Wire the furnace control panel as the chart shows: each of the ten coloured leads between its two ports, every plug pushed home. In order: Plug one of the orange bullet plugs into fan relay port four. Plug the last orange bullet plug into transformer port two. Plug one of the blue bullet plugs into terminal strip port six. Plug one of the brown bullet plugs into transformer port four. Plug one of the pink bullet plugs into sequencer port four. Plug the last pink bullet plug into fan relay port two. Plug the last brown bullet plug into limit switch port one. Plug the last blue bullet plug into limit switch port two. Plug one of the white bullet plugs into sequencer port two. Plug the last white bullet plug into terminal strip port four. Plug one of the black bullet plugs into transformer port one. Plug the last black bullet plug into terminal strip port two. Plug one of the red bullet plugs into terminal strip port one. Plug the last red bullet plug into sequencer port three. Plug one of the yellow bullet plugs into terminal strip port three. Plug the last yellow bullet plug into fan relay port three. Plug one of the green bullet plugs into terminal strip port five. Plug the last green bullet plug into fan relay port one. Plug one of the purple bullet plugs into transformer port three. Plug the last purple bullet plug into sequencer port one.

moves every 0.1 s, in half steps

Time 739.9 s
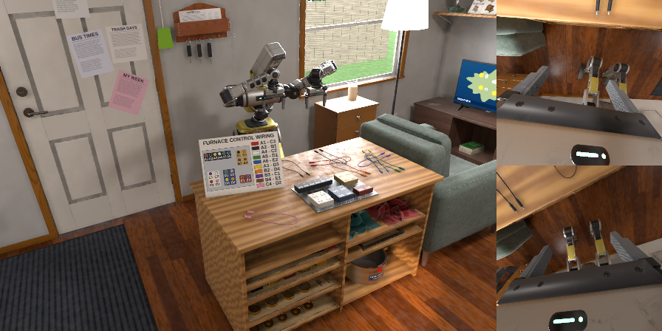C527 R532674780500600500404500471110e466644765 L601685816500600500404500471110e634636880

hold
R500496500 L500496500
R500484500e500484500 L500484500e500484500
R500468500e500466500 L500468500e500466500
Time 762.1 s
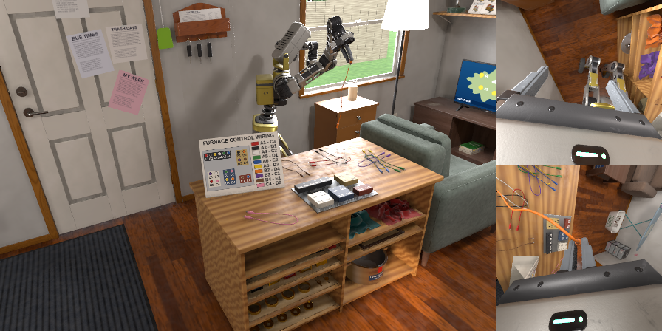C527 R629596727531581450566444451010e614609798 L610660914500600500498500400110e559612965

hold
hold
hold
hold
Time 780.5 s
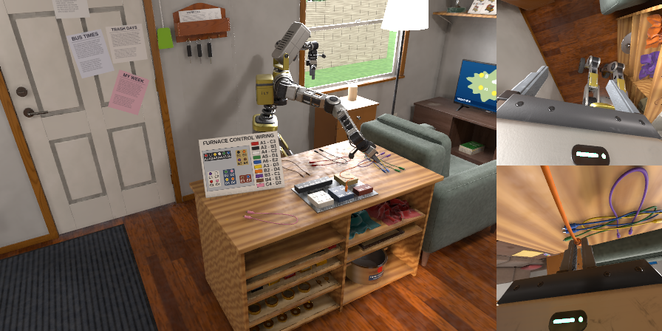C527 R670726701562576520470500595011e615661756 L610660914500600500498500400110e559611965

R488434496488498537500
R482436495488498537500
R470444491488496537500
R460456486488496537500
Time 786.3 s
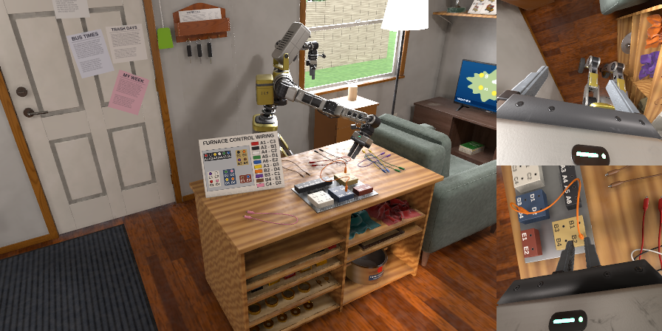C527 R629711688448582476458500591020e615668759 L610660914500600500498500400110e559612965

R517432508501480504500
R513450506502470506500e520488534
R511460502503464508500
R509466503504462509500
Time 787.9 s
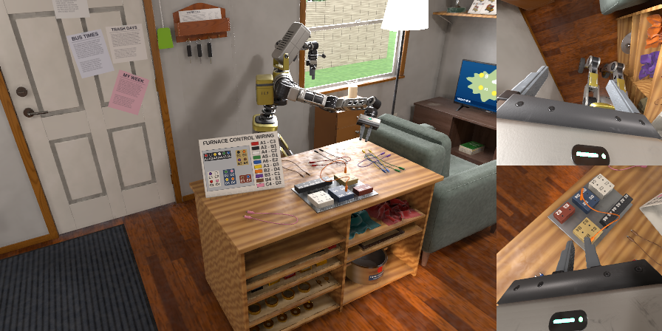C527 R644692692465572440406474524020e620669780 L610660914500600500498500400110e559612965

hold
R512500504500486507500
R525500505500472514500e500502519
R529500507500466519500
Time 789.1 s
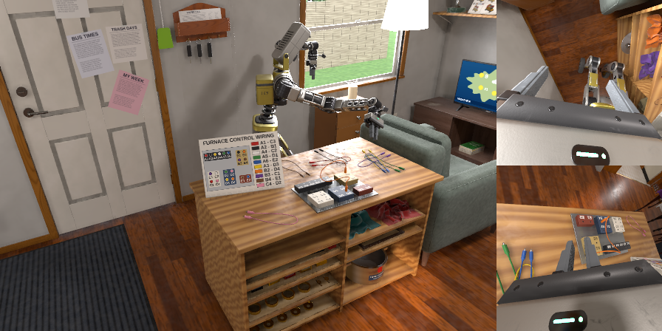C527 R659692696482562423426440469020e619672788 L610660914500600500498500400110e559612965

R528500506498470523500
R528500506499470524500
R525500505499470524500
R525500505499472524500
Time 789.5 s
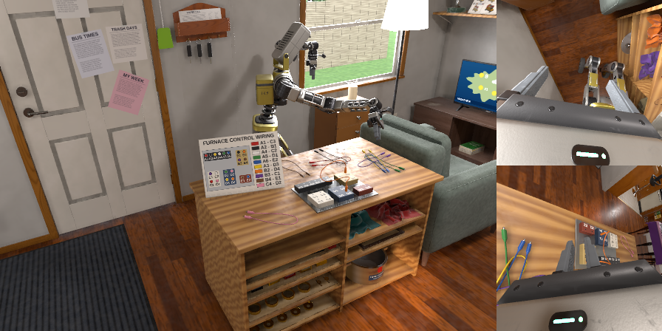C527 R665692697489558419447428455020e619674789 L610660914500600500498500400110e559612965

R525502505498472526500e501498509
R525504505498472526500
R524508508498472526500
R521512506498472526500
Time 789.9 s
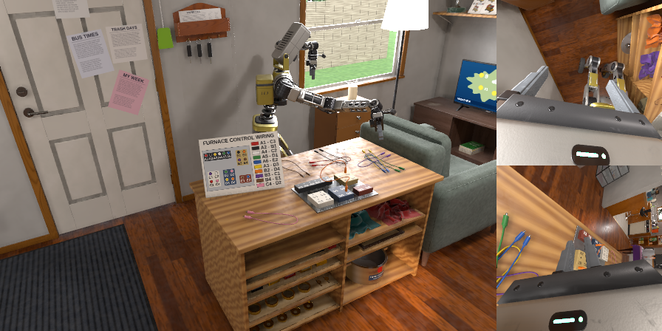C527 R670693698495555417473419448020e619674790 L610660914500600500498500400110e559612965

R519516504499472527500
R517518503499472527500
R514520503499474527500
R512522504496474527500
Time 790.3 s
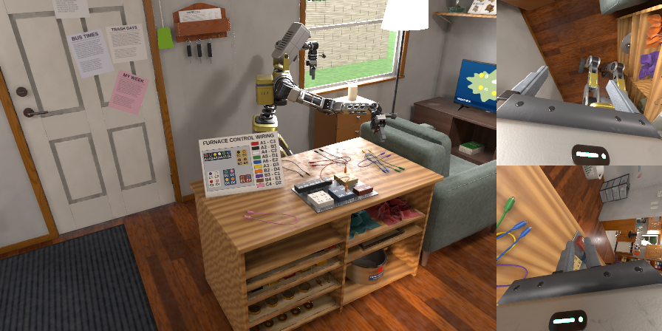C527 R674697699501553415501415447020e618676791 L610660914500600500498500400110e559612965

R511522502496474527500
R509524503497474528500
R508524502497474528500
R506524501497474528500
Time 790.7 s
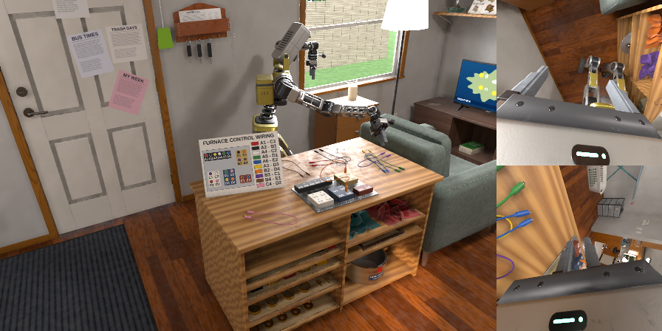C527 R676702700507552415529417452020e616679791 L610660914500600500498500400110e559612965

R506524501497474528500
R504524502497476528500
R503524501498476530500
R503524501498476530500
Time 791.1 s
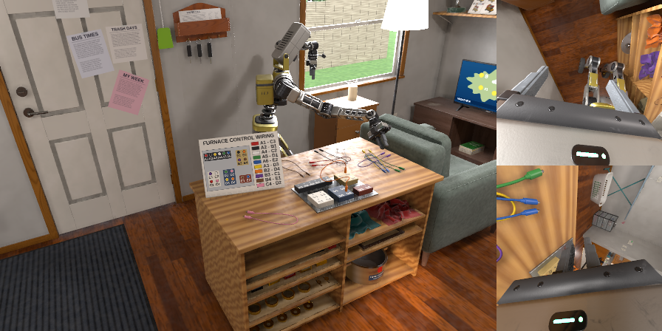C527 R677708700511552415554426461020e615682792 L610660914500600500498500400110e559612965

R503524501497476528500
R503524501497476528500e496504505
R503524501495476529500
R503522501497476531500
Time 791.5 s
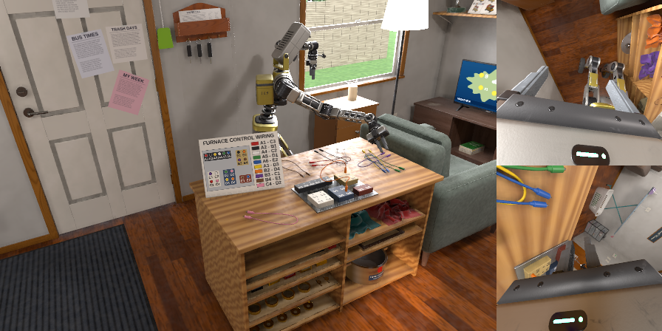C527 R677713700515552416575439475020e614683792 L610660914500600500498500400110e559612965

R501524502497478531500
R502522499498478530500
R503524501498476530538
R501524502497476531500
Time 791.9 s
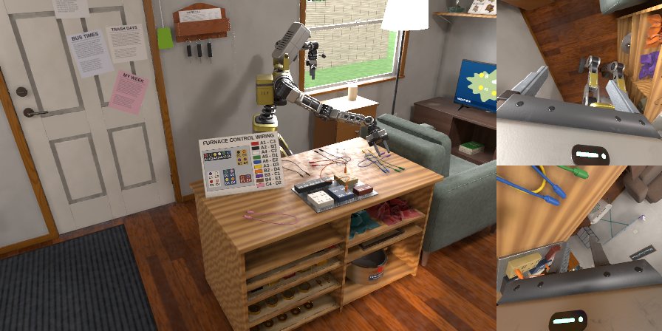C527 R678718700517554418590458491053e613685791 L610660914500600500498500400110e559612965

R501526502497478531500
R502524499497478531500
R502522499497478531500
R501522502498478530500
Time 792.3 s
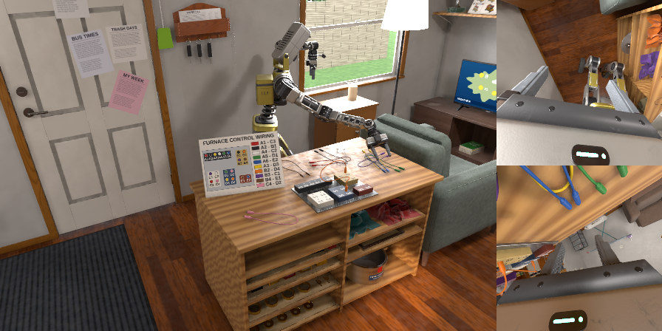C527 R678723700517556419598481508058e612686790 L610660914500600500498500400110e559612965

R501524502498478530500
R501528502499480527500
R502528499498484523500
R500526500499492513500
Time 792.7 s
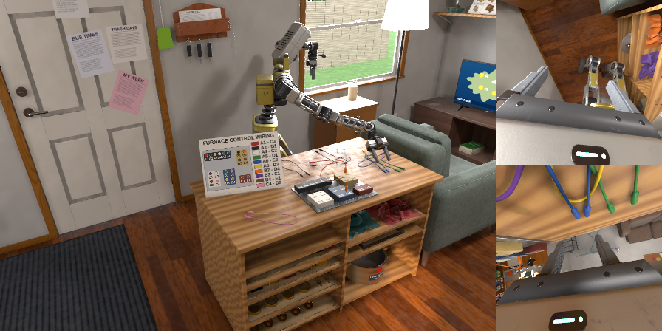C527 R678728700518558420598498520058e612687788 L610660914500600500498500400110e559612965

R500522500
R500514500500500500500
R500504500
hold
hold
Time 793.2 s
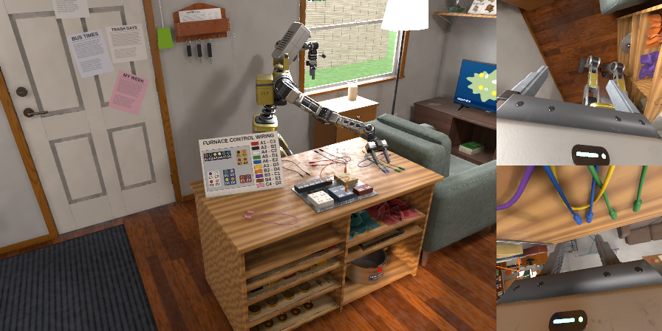C527 R678731700517558420598500521058e611688786 L610660914500600500498500400110e559612965

R502518496500494500466
R503536493500488500500
R502542492500488500500e491512489
R501538494500490500500e493508490
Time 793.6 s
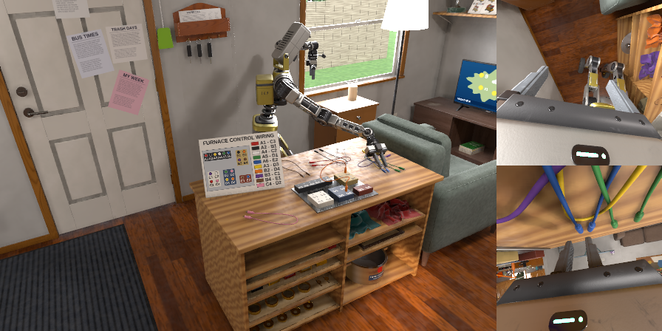C527 R678737699522558422596500527024e610690784 L610660914500600500498500400110e559612965

R502530499
R500522500500496500500
R501512497
R500506500
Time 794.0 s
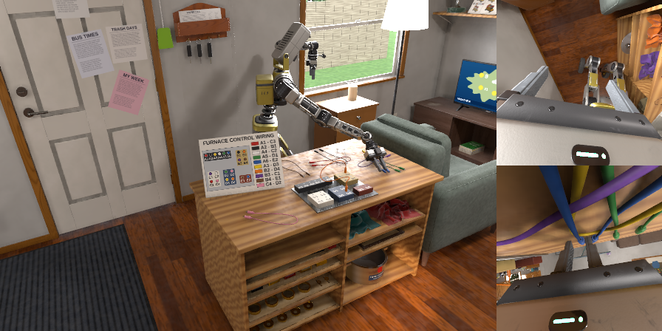C527 R679742699525558422595500530024e608691782 L610660914500600500498500400110e559612965

hold
hold
R500502500500500500476
hold
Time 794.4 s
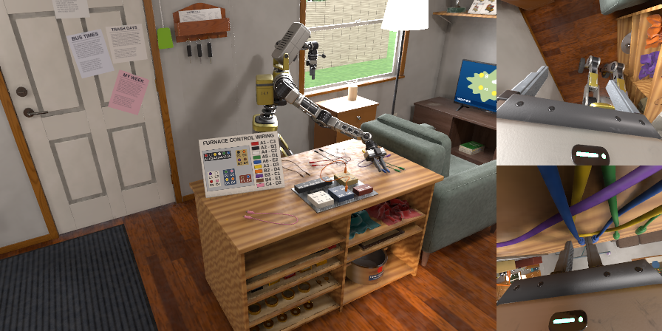C527 R679742699525558422595500530022e608691782 L610660914500600500498500400110e559612965

hold
hold
hold
hold
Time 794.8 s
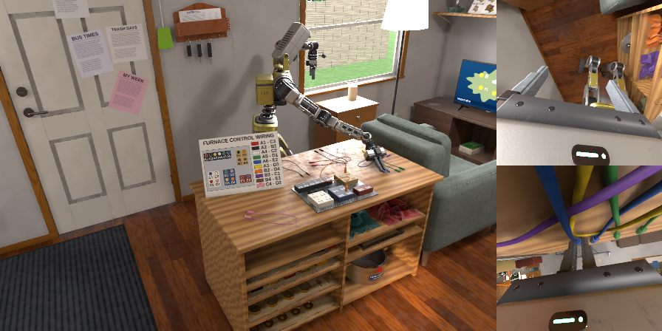C527 R678742699525558422595500530011e608691782 L610660914500600500498500400110e559612965

R501470504501504497500
R501438512502510496500
R498410523504516492500
R495402532507522488500
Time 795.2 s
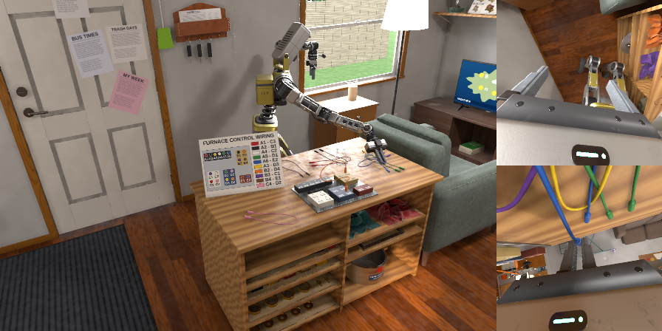C527 R678728702521559422597495522011e611688789 L610660914500600500498500400110e559612965

R494398538507524486500e523458557
R493398540507524486500e523452552
R493398540509524485500
R493398540511524483500
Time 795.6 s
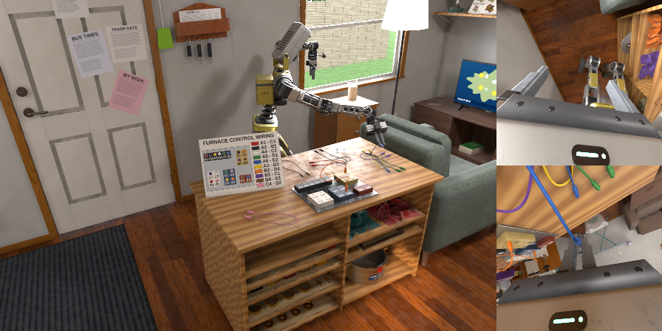C527 R677706711514562423598483504011e615679801 L610660914500600500498500400110e559611965

R495398539514524481500
R495398539514522481500
R494398538514520481500e513464508
R495396537515520478500e510478493
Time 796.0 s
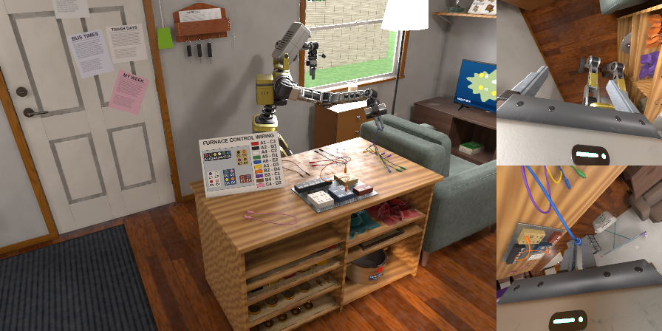C527 R675684720512568428594469487011e618669806 L610660914500600500498500400110e559612965

R495398532516520477500e512474485
R497396531517518479500e516454487
R497396528519516478500
R497394524519516478500
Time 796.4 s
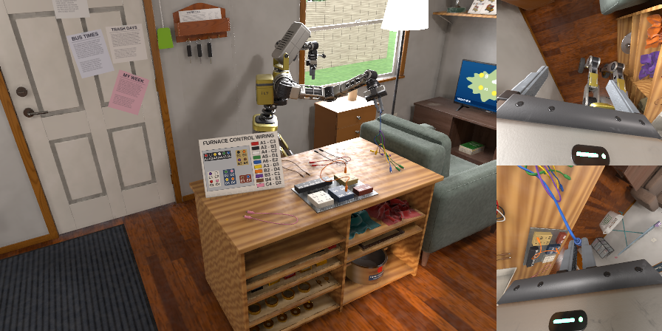C527 R675662726515575436585457470011e621660804 L610660914500600500498500400110e559611965

R497394521520516480500
R498394518520514480500
R498394516519514478500
R497392514519514478500
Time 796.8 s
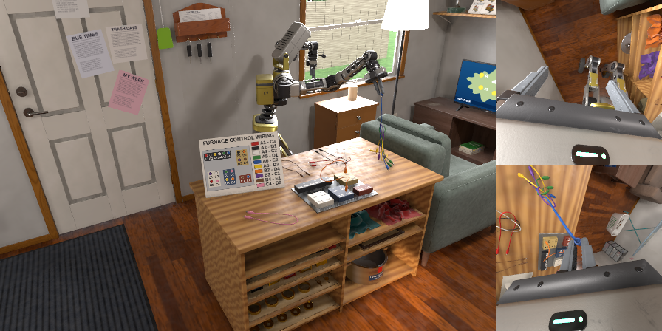C527 R674639730521581445573450454011e623642801 L610660914500600500498500400110e559612965

R498392511522512478500
R498392508522512478500
R500392507519512478500
R497392507519512478500
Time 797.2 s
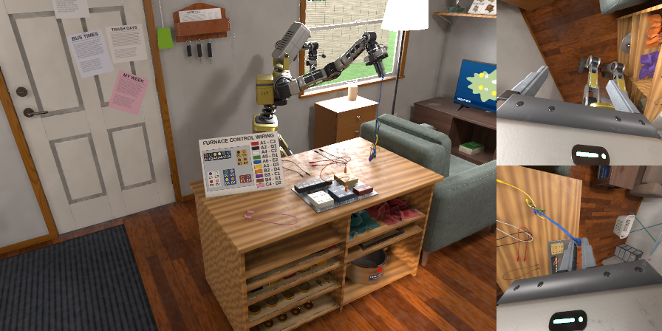C527 R674615732529585455560448440011e620622792 L610660914500600500498500400110e559612965

R487394502520512480500
R474404493518512481500
R465432468515514483500
R466464448510512486500e472464461
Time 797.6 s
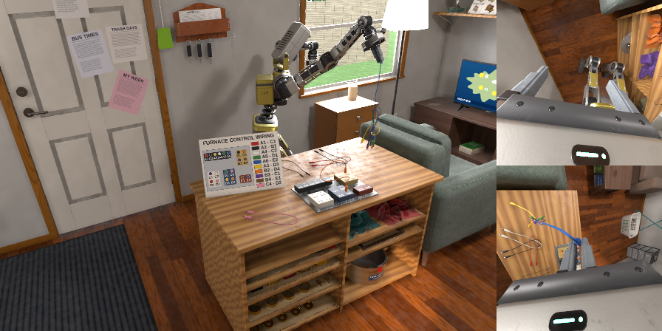C527 R668598728536586463547449428011e612605782 L610660914500600500498500400110e559612965

R478488459506508491500e487484480
R493496486
hold
hold
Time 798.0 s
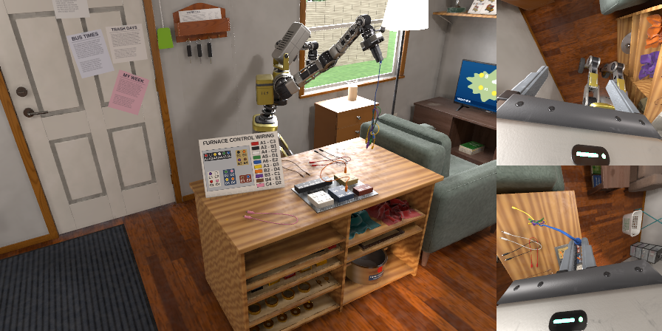C527 R666597724537585463544449426011e610603779 L610660914500600500498500400110e559612965

hold
hold
hold
hold
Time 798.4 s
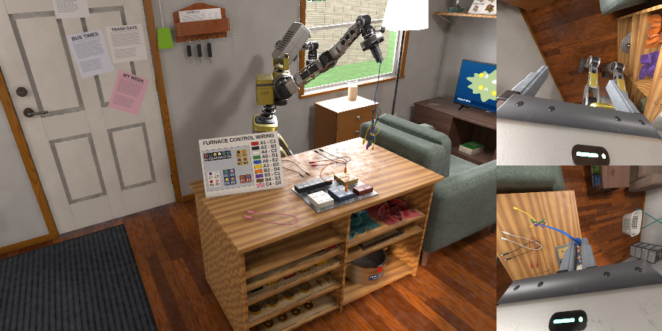C527 R666597724537585463544449426011e610603779 L610660914500600500498500400110e559612965

hold
hold
hold
hold
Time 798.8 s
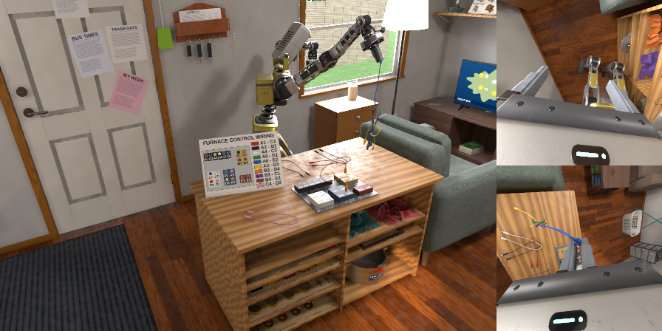C527 R666597724537585463544449426011e610603779 L610660914500600500498500400110e559612965

hold
hold
hold
hold
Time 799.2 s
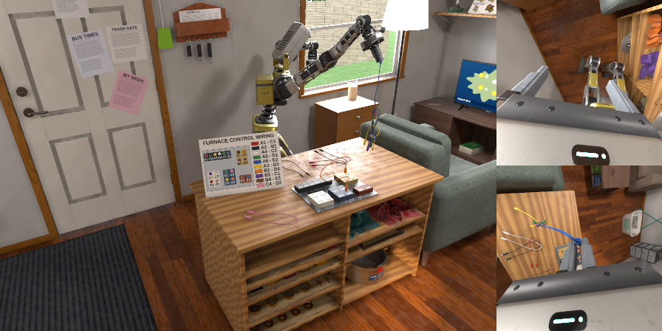C527 R666597724537585463544449426011e610603779 L610660914500600500498500400110e559612965

hold
hold
hold
hold
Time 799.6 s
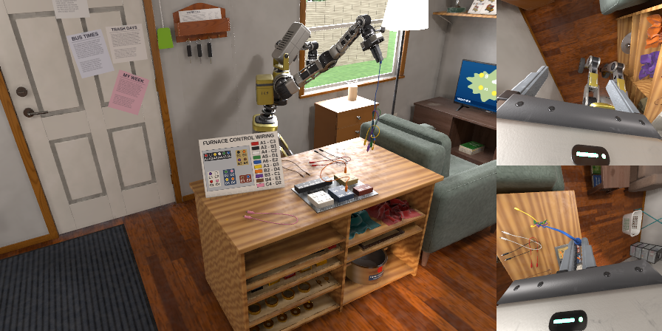C527 R666597724537585463544449426011e610603779 L610660914500600500498500400110e559612965

hold
hold
hold
hold
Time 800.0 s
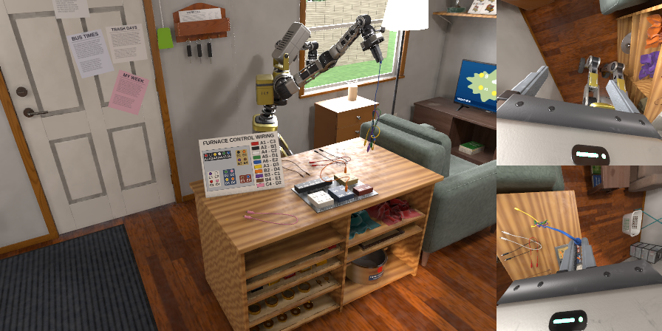C527 R666597724537585463544449426011e610603779 L610660914500600500498500400110e559612965

hold
hold
hold
hold
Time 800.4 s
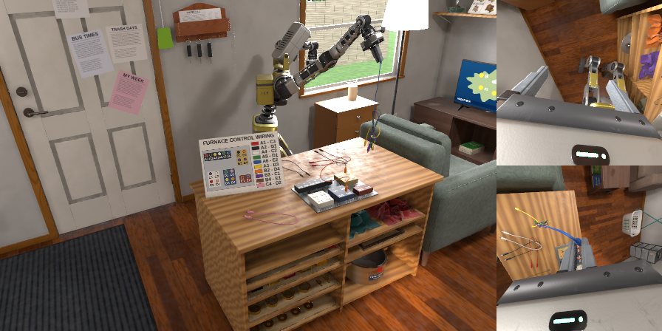C527 R666597724537585463544449426011e610603779 L610660914500600500498500400110e559612965

hold
hold
hold
hold
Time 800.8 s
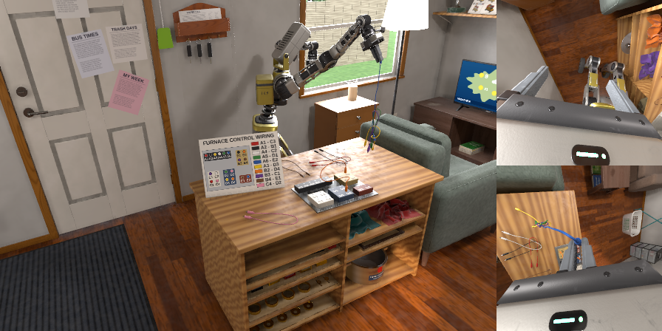C527 R666597724537585463544449426011e610603779 L610660914500600500498500400110e559612965

hold
hold
hold
R503542501
R504586499
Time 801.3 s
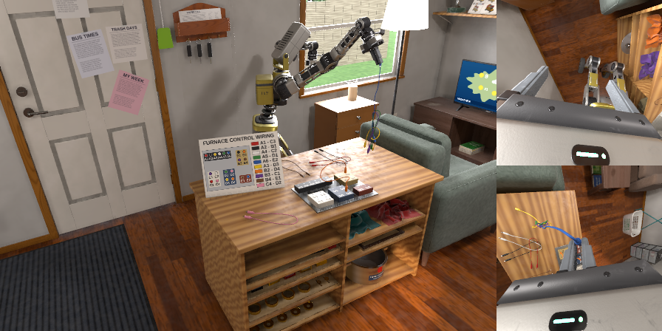C527 R666603724538585464544449426011e612606781 L609660914500600500498500400110e559612965

R506606501
R503598501
R500560500
R500516500
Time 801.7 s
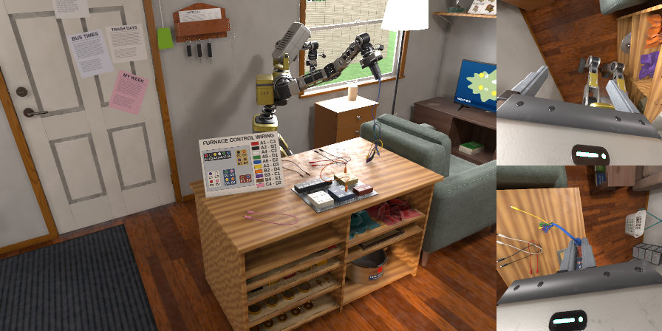C527 R667620724537585463544449426011e620622791 L610660914500600500498500400110e559612965

R500466500e488468489
R502432499
R503416501500500500500
R503416501
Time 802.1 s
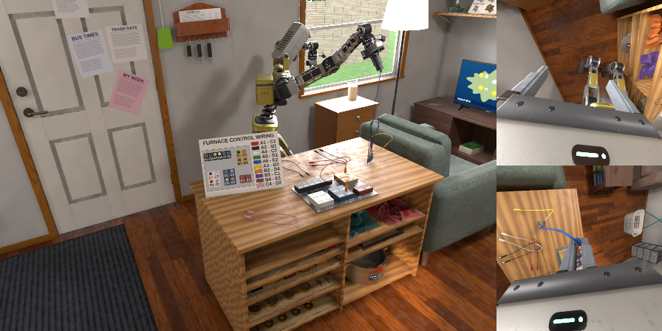C527 R668606724536586463544449426011e616612785 L610660914500600500498500400110e559612965

R503420501
R503450501
R502490499
R506536501
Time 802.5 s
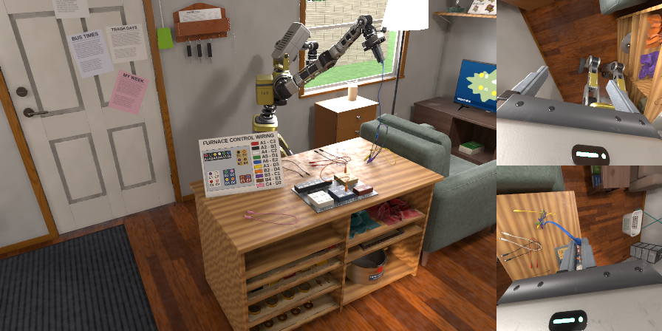C527 R668598724537585463544449426011e609602777 L610660914500600500498500400110e559612965

R506572501
R504590502e547572557
R503590501e536568551
R501574502
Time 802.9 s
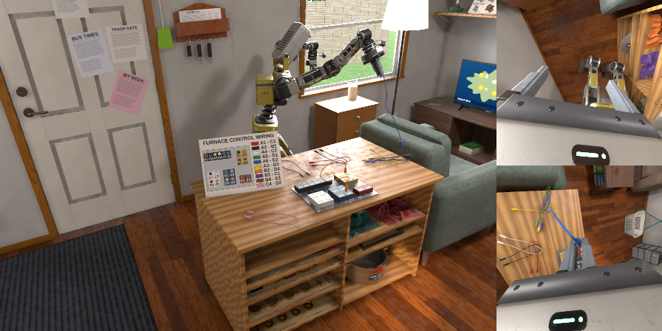C527 R669617724537585463544449426011e618617788 L610660914500600500498500400110e559612965

R500540500
R500500500
R502462499
R502438499
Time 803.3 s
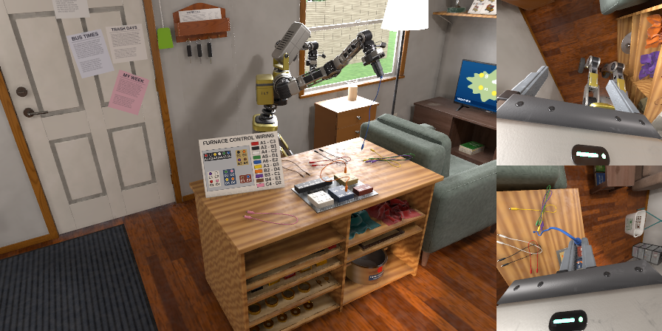C527 R669614724537586463544449426011e619618789 L610660914500600500498500400110e559612965

R503430501
R503428501
R503430501
R503442501
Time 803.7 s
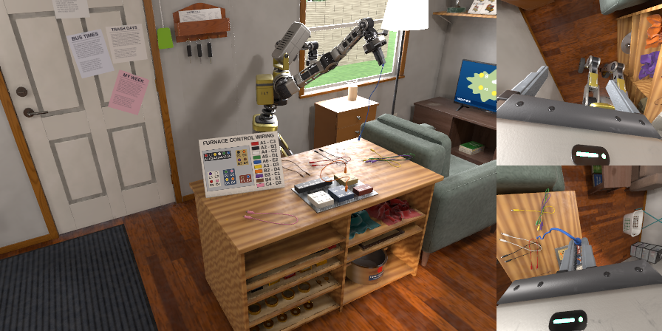C527 R669600724536586463544449426011e612605779 L610660914500600500498500400110e559612965

R502468499
R503502501
R506540501
R506566501
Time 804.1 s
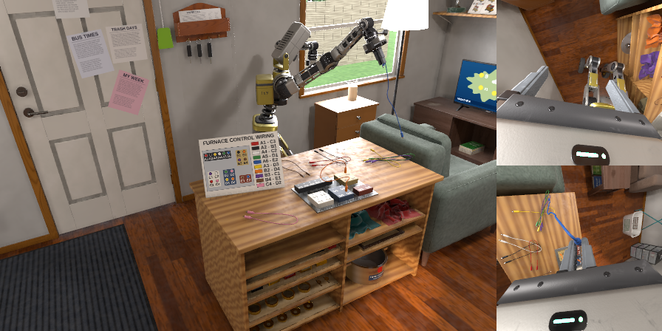C527 R670603724537585464544449426011e611605778 L610660914500600500498500400110e559612965

R503576501e540562553
R500576500
R501574502
R502552499
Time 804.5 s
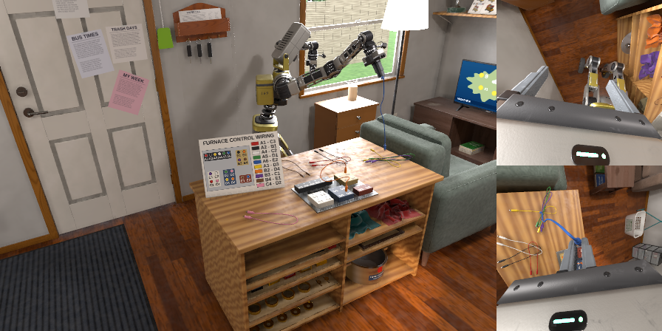C527 R671619725537585463544449426011e619618788 L610660914500600500498500400110e559612965

hold
R500486500
R501462502
R503450501
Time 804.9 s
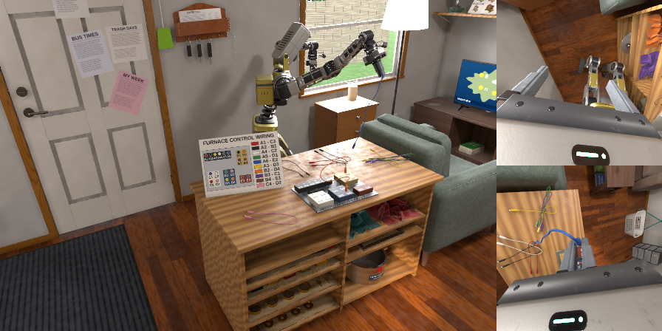C527 R671615724537585463544449426011e619618788 L610660914500600500498500400110e559612965

R502446499
R502446499
R503448501
R503448501
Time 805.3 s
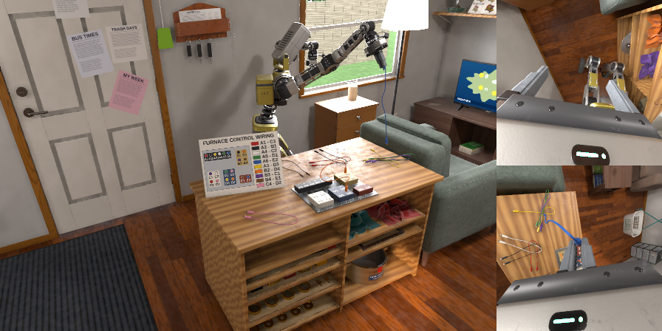C527 R671603724536586463544449426011e613608780 L610660914500600500498500400110e559612965

R503448501
R500462500
hold
hold
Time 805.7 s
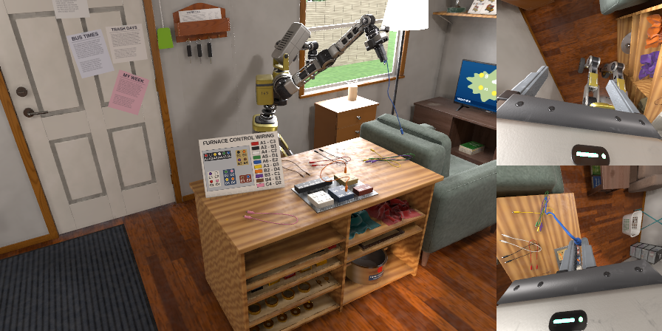C527 R671597724537585463544449426011e606599771 L610660914500600500498500400110e559612965

hold
hold
hold
hold
